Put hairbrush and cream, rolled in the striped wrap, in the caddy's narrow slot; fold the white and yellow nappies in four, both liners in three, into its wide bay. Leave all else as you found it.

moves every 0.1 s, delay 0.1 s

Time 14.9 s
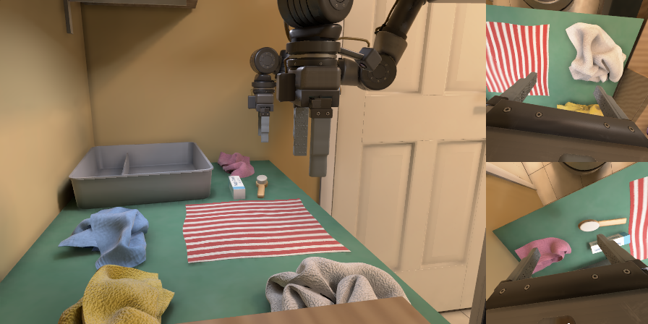C513 R511543506500600500503500400110e588496506 L519528371500600500503500400110e552433327

hold
B505500505
B518500516
B534501531
R495502498 L496503498 B544502541
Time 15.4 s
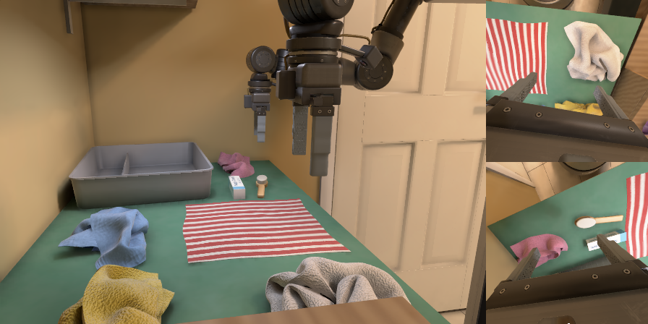C513 R506542502499600500506500400110e584496505 L518527367499600500506500400110e551433326

B546502542
B539501534
B525500521
hold
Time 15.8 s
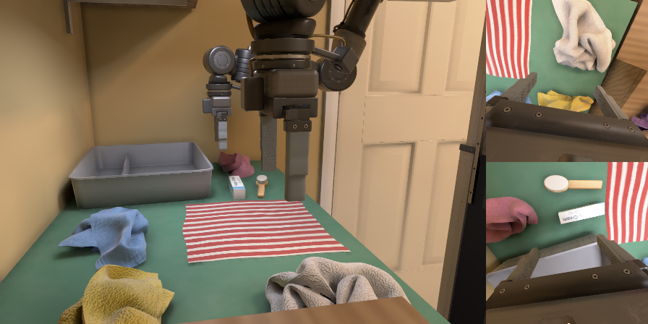C513 R479544483501600500517500401110e559495496 L507530351501600500517500401110e548433314

R509497505 L508495504
hold
R504498501
hold
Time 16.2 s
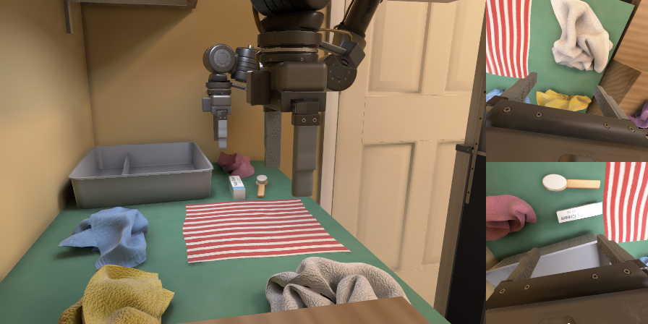C513 R481542483499600500518500402110e556496495 L510527351499600500518500402110e548433312

hold
hold
hold
hold
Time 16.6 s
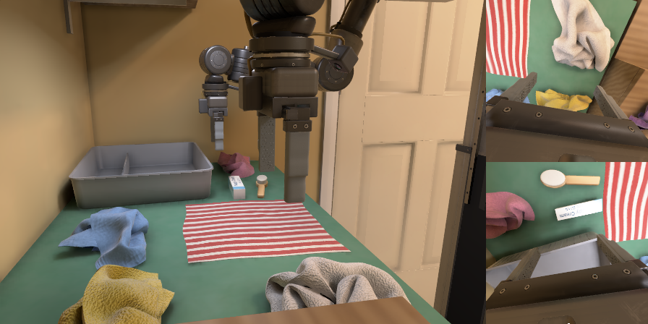C513 R479543482500600500518500402110e556496495 L507529350500600500518500402110e547433313

R503498501
L499500500
hold
hold
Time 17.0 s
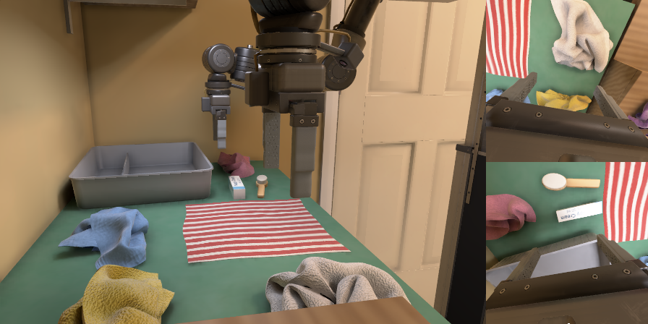C513 R480543483500600500518500402110e556496495 L508528351500600500518500402110e547433313

Re499503499 L501500500e500502499
hold
hold
hold
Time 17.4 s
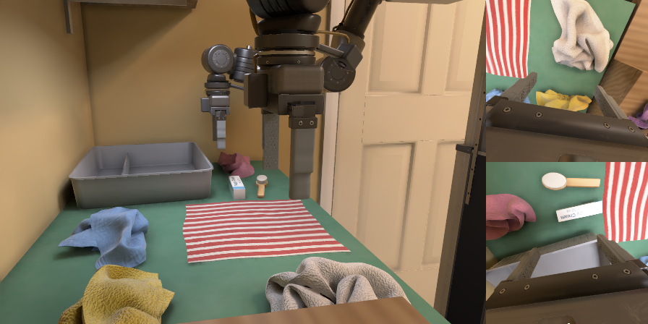C513 R480543483500600500517500402110e556496494 L508528351500600500518500402110e547434313

hold
R501502499500496500500
R502502499500493500500
R502502499500494500500
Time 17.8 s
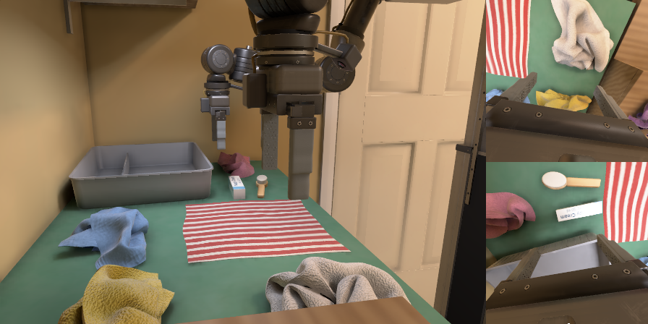C513 R480543482500600500522500402110e556496494 L508528350500600500518500402110e547433312

hold
R500500500500499500493
R502502499500494500500
R504504498500487500489
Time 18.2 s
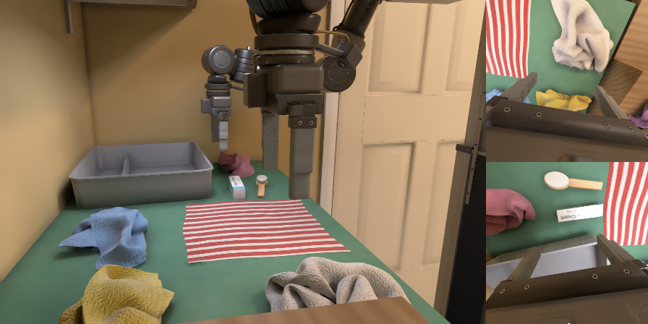C513 R480544482500600500526500404103e556497494 L508529350500600500518500402110e547433312

R506506497500481500500
R505506496500480500495
R505507496500480500500
R505507496500480500495
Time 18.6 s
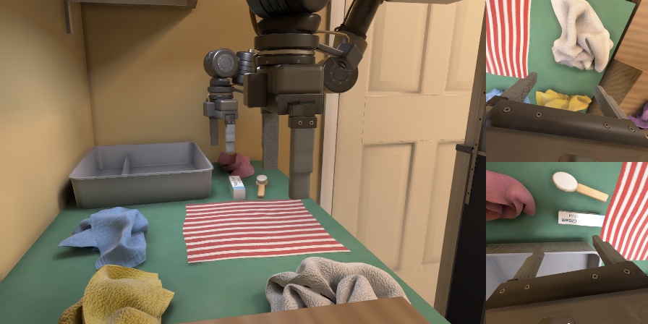C513 R482546481500600500550500413094e558497494 L508528350500600500518500402110e547433312

R505507497500479500500
R505506497500480500496
R506506497500480500500
R506506496500480500495
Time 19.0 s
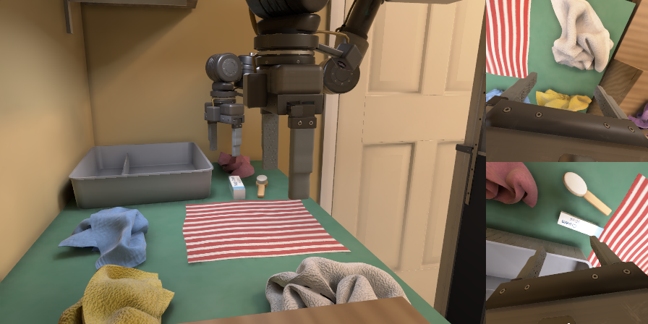C513 R484548480500600500569500428085e559497494 L508528350500600500518500402110e547433312

R506507496500480500500
R505507496500480500496
R505507497500480500500
R505506497500480500495
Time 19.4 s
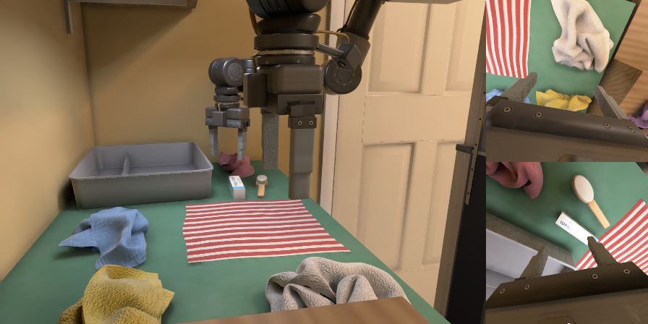C513 R486551478500600500586500449076e560498494 L508528350500600500518500402110e547433312

R505506497500480500500
R505506497500480500495e497500499
R505506497500480500500e497500499
R505506496499480500496e498500500
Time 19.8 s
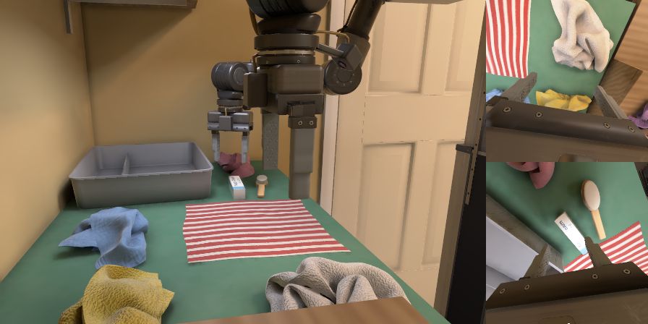C513 R488554477500600501598501478066e560498494 L508529350500600500518500402110e547434312

R506506496499480499500e500499501
R506507497500480499496e500499503
R505508497500481500500e499500505
R504510497500482500500
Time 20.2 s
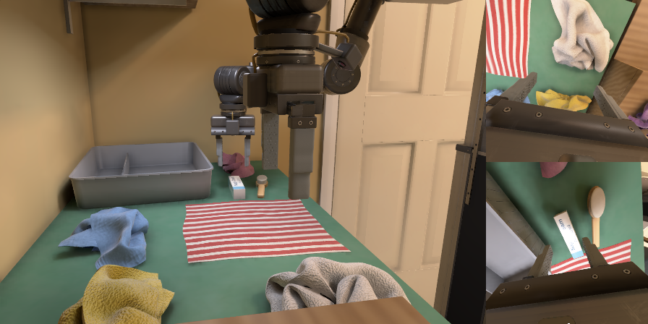C513 R490556475500600500600500505058e560498495 L508528350500600500518500402110e547434312

R503515498500488500500
R501521499
R501525500
R500526500
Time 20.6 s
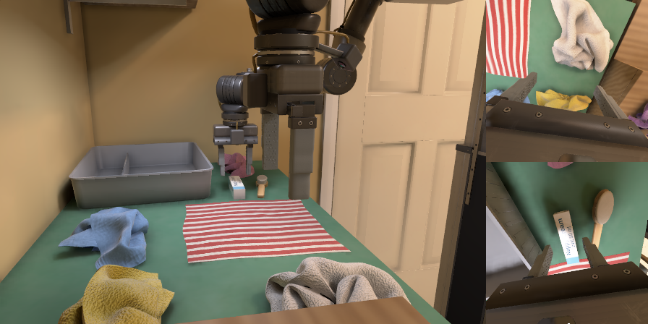C513 R491564475500600500599500515058e557498501 L508528350500600500518500402110e547434312

R500523500
R500518500
R500510500
hold
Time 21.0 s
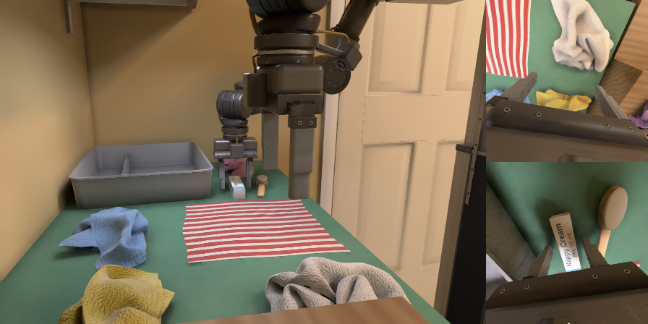C513 R491571475500600500599500515058e555497504 L508528350500600500518500402110e547434312

hold
R500500501
hold
R500500501500500500497
hold
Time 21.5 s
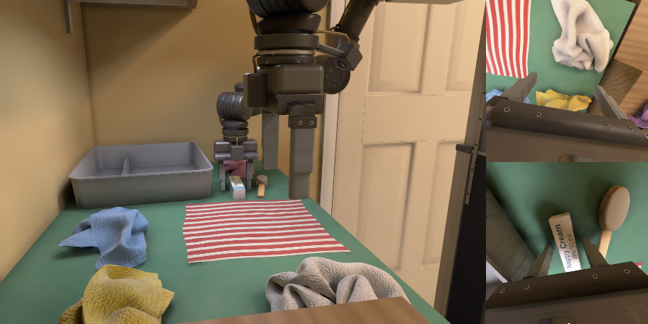C513 R491572475500600500599500515058e555497505 L508528350500600500518500402110e547434312

hold
R501500500500500500497
hold
R500500500500500500497
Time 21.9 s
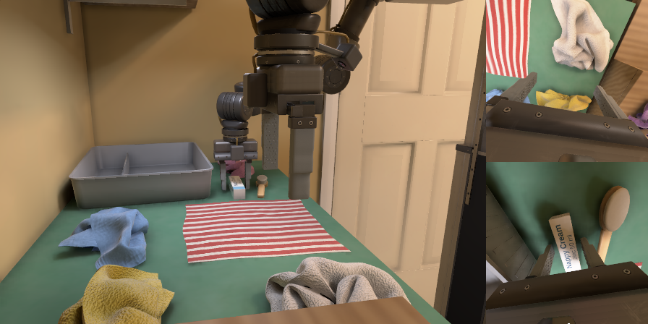C513 R491571475500600500599500515052e555497505 L508528350500600500518500402110e547434312

hold
R500500500500500500497
hold
R500500500500500500497
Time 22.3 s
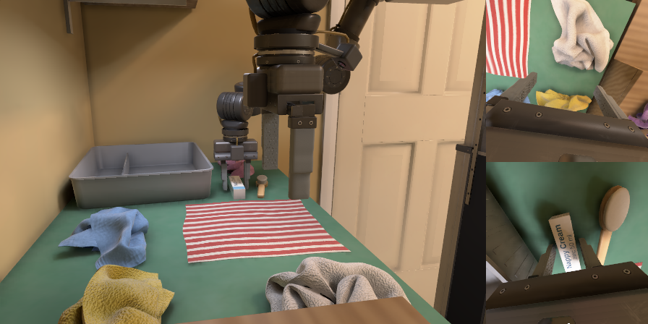C513 R491572475500600500599500515046e555497505 L508528350500600500518500402110e547434312

hold
R500500500500500500497
hold
R500500500500500500497
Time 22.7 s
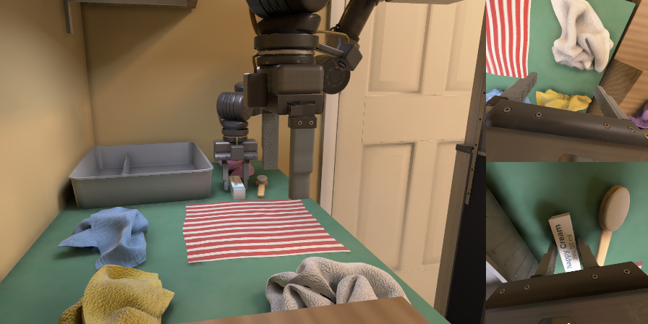C513 R491572475500600500599500515040e555497505 L508528350500600500518500402110e547434312

hold
R500499500500500500497
hold
R501500500500500500497
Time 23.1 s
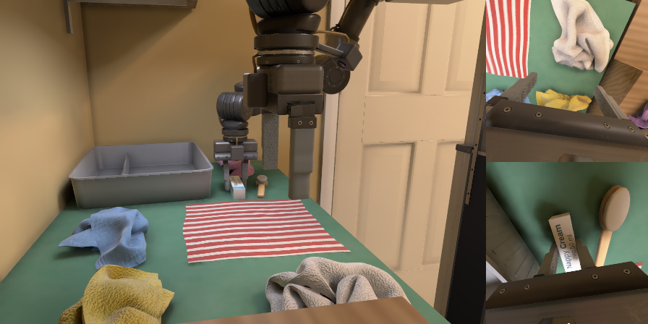C513 R491572475500600500599500515034e555497505 L508528350500600500518500402110e547434312

hold
R500500500500500500497
hold
hold
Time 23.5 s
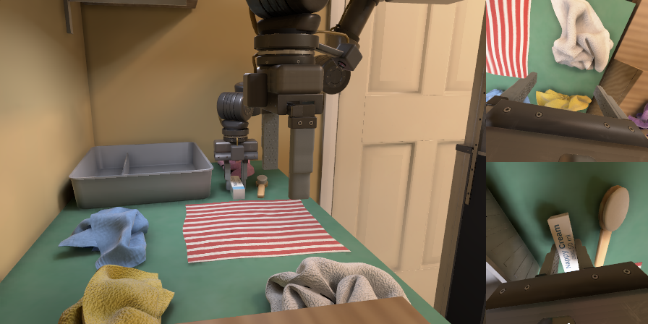C513 R491572475500600500599500515029e555497505 L508528350500600500518500402110e547434312

R500500500500500500497
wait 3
Re496498503
Re492496506
R501497500
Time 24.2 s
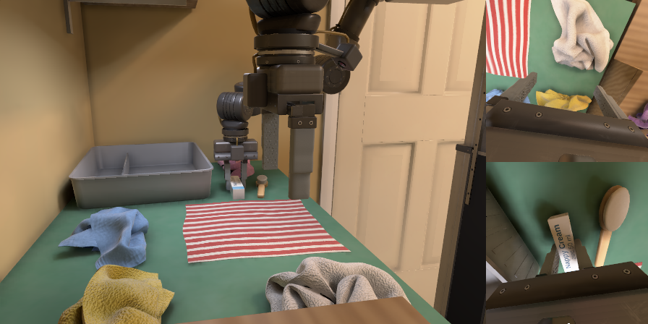C513 R491572475500600500599500515029e555496505 L508528350500600500518500402110e547434312

R502491498
R503482495
R506475490
R509475483500499500500
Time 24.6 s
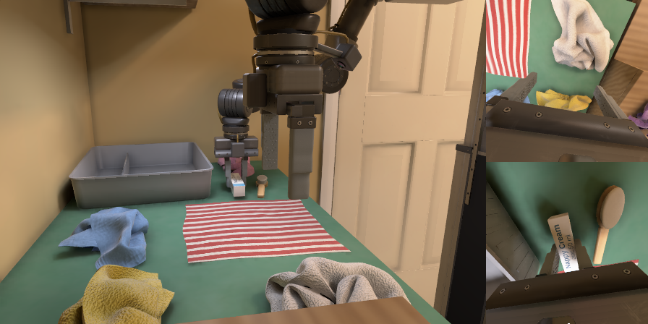C513 R492568474500600500599500515029e554496505 L508528351500600500518500402110e547434312

R513482471
R515490461
R516496452500499500500
R517498449
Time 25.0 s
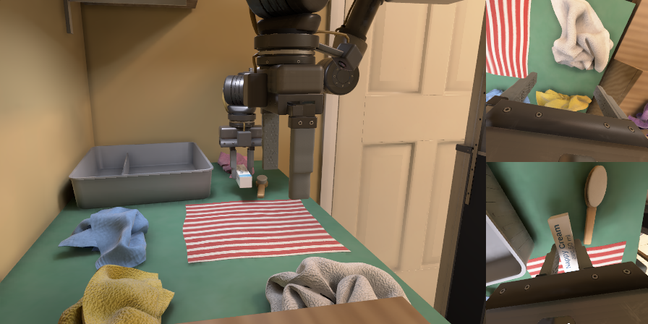C513 R496561464500600500599500516029e559498495 L508528350500600500518500402110e547434312

R517499446500499500500
R518500446
R517500447500499500500
R517500448
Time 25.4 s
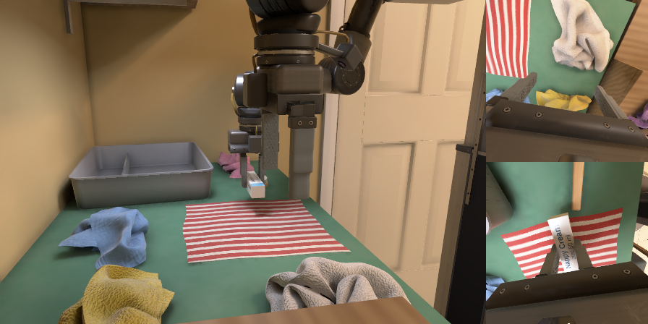C513 R504561441500600500599500517029e559497486 L508528350500600500518500402110e547434312

R517500448499499500500
R516503453
R511507464499499500500
R507513476
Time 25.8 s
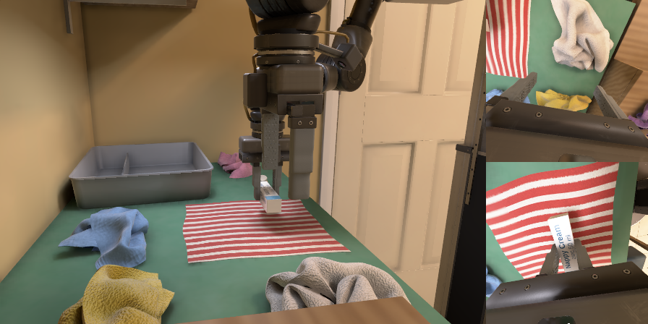C513 R509561424500600500598500518029e557494479 L508528350500600500518500402110e547434312

R504519486
R502520493
R501517496500500500500
R500511498
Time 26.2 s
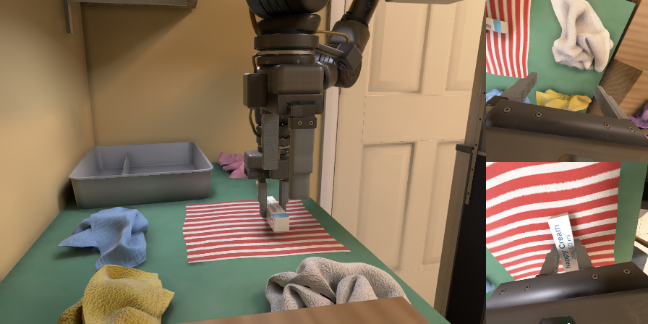C513 R511568417500600500598500519029e553492476 L508528350500600500518500402110e547434312

R500505499
R500501500
hold
hold
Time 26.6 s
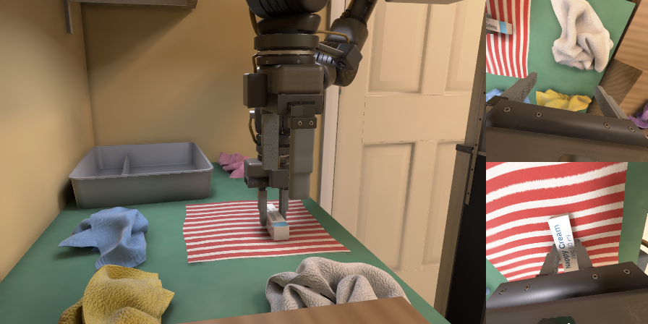C513 R511571417500600500598500519029e552491475 L508528350500600500518500402110e547434312

R500500500
R500501500
R500501500
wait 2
R500500500500500500527
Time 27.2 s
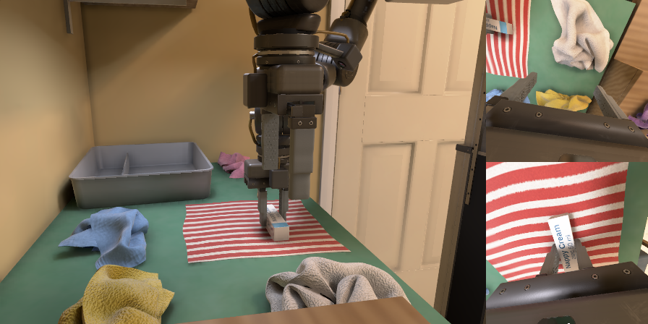C513 R511571417500600500598500519029e552491475 L508528350500600500518500402110e547434312

hold
hold
hold
hold
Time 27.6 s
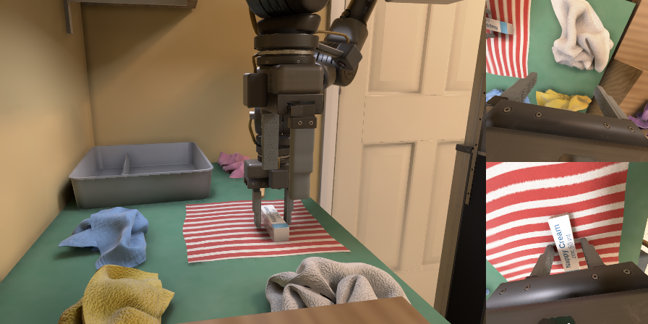C513 R511571417500600500598500519056e552490475 L508528350500600500518500402110e547434312

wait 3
R500493501
R500485503
R500477507
R500475513e510507508
